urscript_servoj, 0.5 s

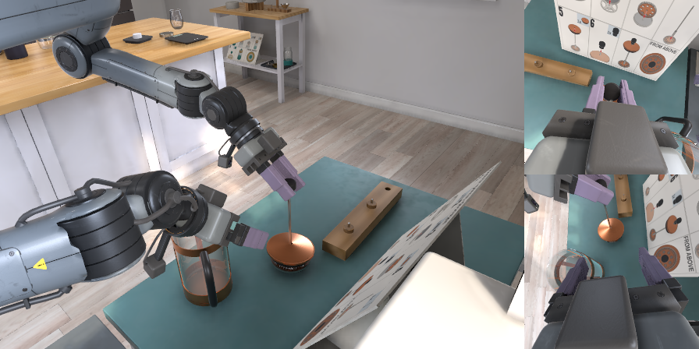R joints 1 29 -50 116 -37 -39 25, 276 56 214, 19 68 -71, 97 -26 0, 94. L joints -45 4 2 126 -13 -33 2, 324 213 202, 72 -17 -67, -22 -97 0, 28. Torso joints 649. Base. Camera 528 -390 636, -34 77 -53, 93 37 -6
servoj([0.0207, 0.5113, -0.8761, 2.0292, -0.6494, -0.6728, 0.4344]) # right
rq_move(0) # right
servoj([-0.7813, 0.0637, 0.0274, 2.1969, -0.2289, -0.5739, 0.0390]) # left
rq_move(179) # left
set_torso([0.649])
set_base([0.000, 0.000, 0.0000])

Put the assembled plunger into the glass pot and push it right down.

servoj([-0.8056, 0.0787, 0.0380, 2.3287, -0.2572, -0.6755, 0.0930]) # left
rq_move(211) # left
set_base([0.000, 0.000, 0.0001])
